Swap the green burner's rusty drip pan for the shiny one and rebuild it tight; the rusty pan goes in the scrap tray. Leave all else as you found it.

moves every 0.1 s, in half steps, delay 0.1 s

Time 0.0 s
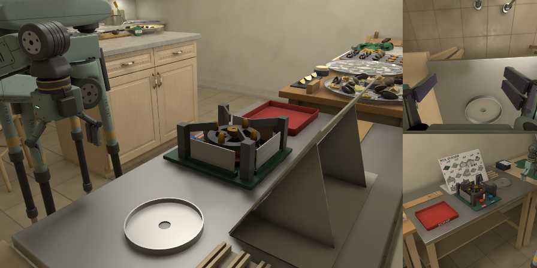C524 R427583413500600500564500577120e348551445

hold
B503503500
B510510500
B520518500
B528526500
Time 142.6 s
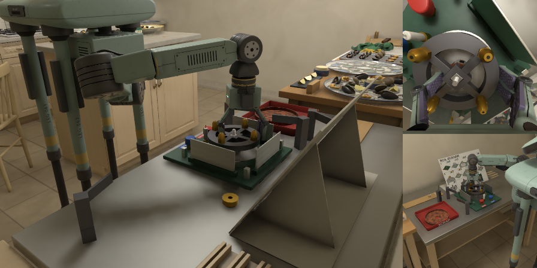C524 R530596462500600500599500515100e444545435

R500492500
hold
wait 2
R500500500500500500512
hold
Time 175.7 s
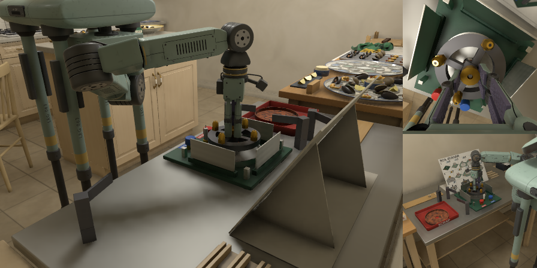C524 R524589461500600500474500403035e438540436

R502500498500612498500e502506498
R502500498500610500500e500502500
R502500498500610500500e500500500
R502500498498610500500e498496500
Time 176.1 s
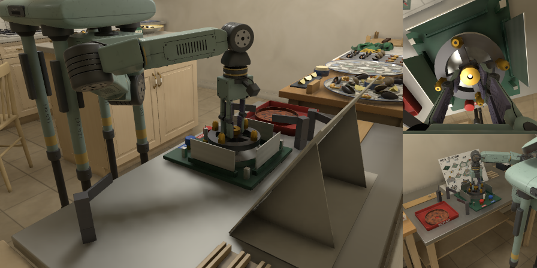C524 R524589461500600500412500453035e438540436

R500500496498610500500e502504498
R500500496500612500500e498496502
R500500498500610500500e500502500
R500500498498612500500e498494502
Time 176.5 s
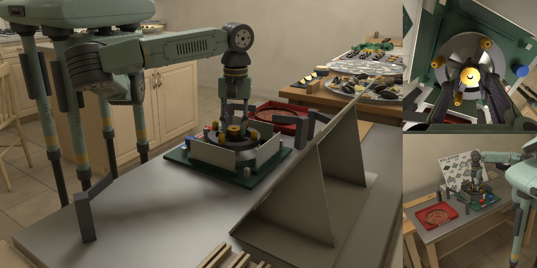C524 R524589461500600500405500532035e438540436

R498500498498602500500
R498500498500564500500
hold
hold
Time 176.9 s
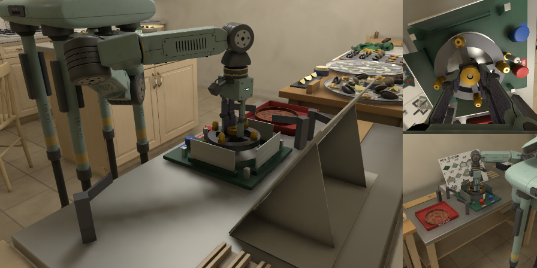C524 R524589461500600500439500580035e437537438

hold
R498500498500500500510
R498500498500500500508
hold
hold
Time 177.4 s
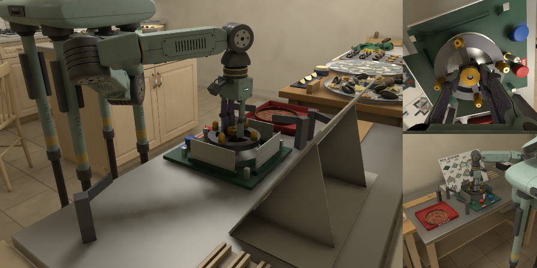C524 R524589461500600500440500580041e437537438

R500500502498474500500
R500500502498432500500
R500500500500400500500
R500500500502390500500e514550481
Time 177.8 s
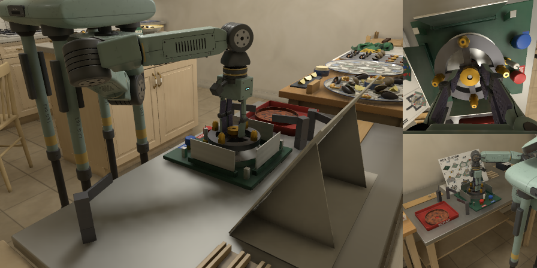C524 R524589461500600499424501564043e437539437

R500500500500390500500
R502500500500388500500
R502500500500390500500e508510497
R500502500500390500500
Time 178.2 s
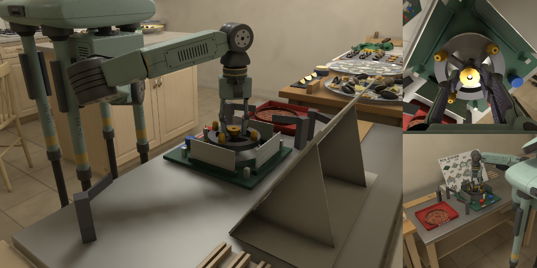C524 R524589461500600500401500488043e440549433

R498500500498390500500e498498500
R500500500500392500500e500498500
R500500500500388500500e498488504
R500500500500388500500
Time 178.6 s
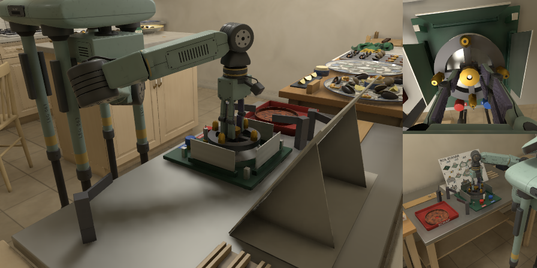C524 R524589461500600500440500420043e440549433

R500500500500392500500e498494502
R500500500500392500500
R500500500500392500500e500500500
R500502500500388500500e502502500
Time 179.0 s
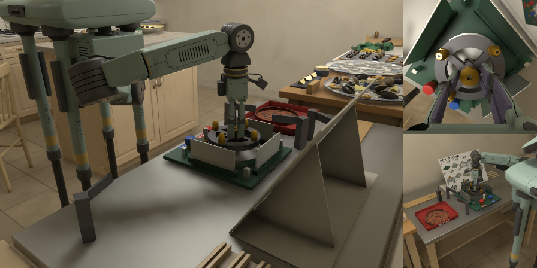C524 R524589461500600500518500402043e440549433

R500500500500390500500e498494502
R500500500500392500500e502502500
R500500500500392500500e500494502
R500500500500390500500e502502500
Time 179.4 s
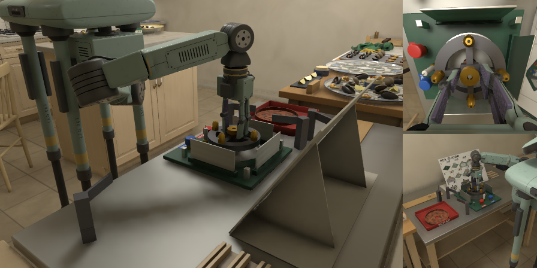C524 R524589461500600500584500446043e441549433

R500498500500392500500e498496500
R500500500500388500500e502502500
R500500500500390500500e498498500
R500500500500392500500e502502500
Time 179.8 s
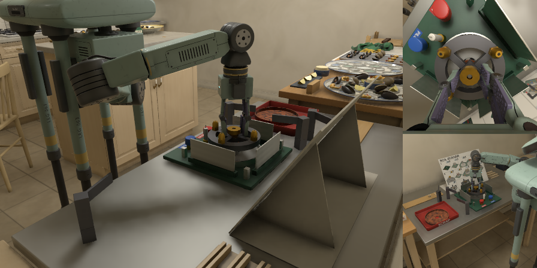C524 R524589461500600500597500525043e440548433

R500500500500414500500
R500500500500456500500
hold
R500500500
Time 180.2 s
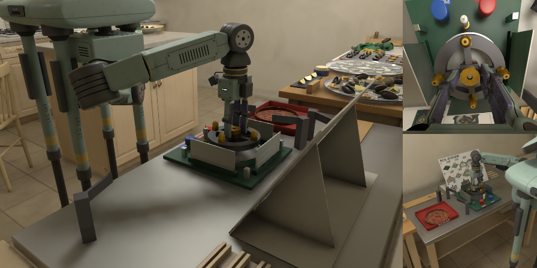C524 R524589461500600500567500575043e441550433

R500500500500502500485
hold
R500500500500500500500
hold
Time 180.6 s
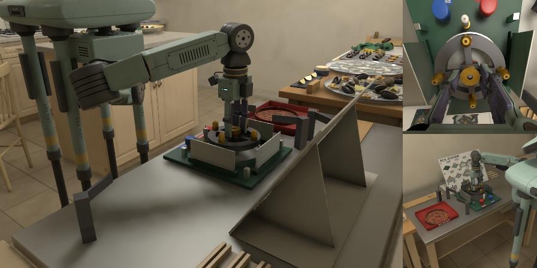C524 R524589461500600500567500575037e441550433

hold
hold
R500500500500500500492
hold
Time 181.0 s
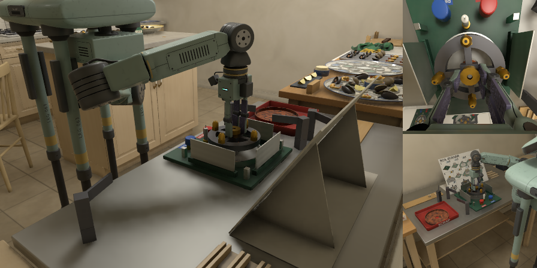C524 R524589461500600500566500575035e441550433

hold
hold
R500500500500546500500
R500500500500592500500
R500500500500608500500
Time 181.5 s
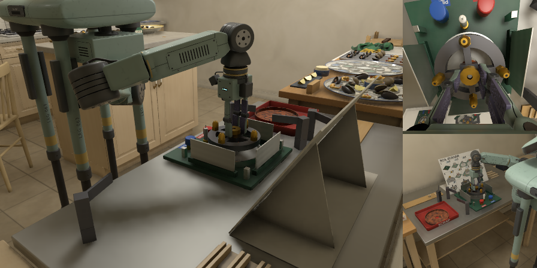C524 R524589461500600500576500565034e441549433

R500500500500608500500e486452517
R500500500500612500500e491468513
R500500500500610500500e497486506
R500500500500610500500e500498502
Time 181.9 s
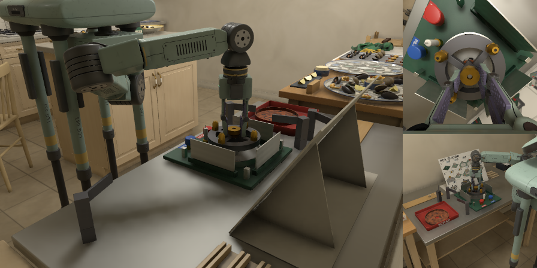C524 R524589461500600500600500491034e438541436

R500500500500612500500e500496502
R500500500500610500500e502506498
R502500500500612500500e500498500
R502500500500610500500e500502498
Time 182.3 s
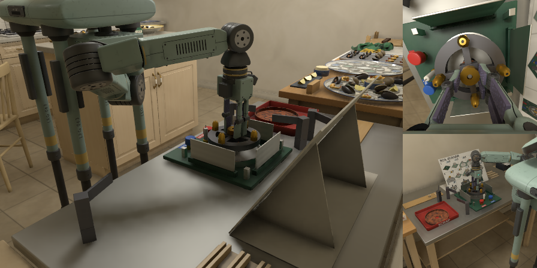C524 R524589461500600500561500421034e438540436

R502500500500610500500e500500500
R502500500500612500500e500504498
R502500500500610500500e500496502
R502500500500612500500e500500500
